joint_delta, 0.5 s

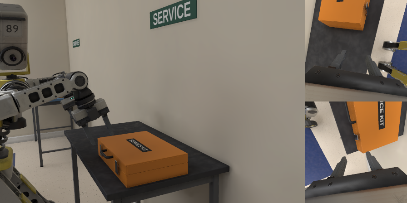R joints 95 112 -78 123 -87 85 -79, 305 -469 185, 35 0 -94, 94 0 35, 59. L joints 94 31 -85 135 -109 78 13, 336 5 161, 35 -34 -87, -93 0 -37, 60. Torso joints 355. Base. Camera 64 -1391 450, 42 89 -16, 90 -43 -3

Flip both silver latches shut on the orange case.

done
